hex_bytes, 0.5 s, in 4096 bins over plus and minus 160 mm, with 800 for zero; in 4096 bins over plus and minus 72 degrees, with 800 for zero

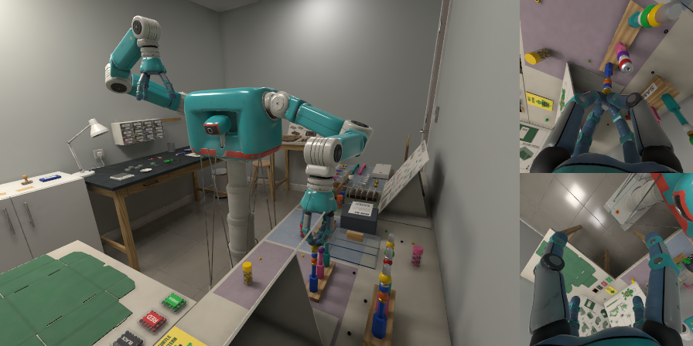R -365 -21 916, 0 100 0, 85 0 -53, 126, tips 0 -73 123, 72 0 123, 0 72 123, -72 0 123. L 120 336 521, -9 99 -14, 76 16 62, 7, tips 0 10 123, 10 0 123, 0 -11 123, -10 0 124. Base. Camera 496, -1 29 96, 100 5 0

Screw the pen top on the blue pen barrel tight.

8008008008008008000008008008008008008008008008008008008008067FF8058007FF9D8FFF800800800800800800800800800800800800800800800
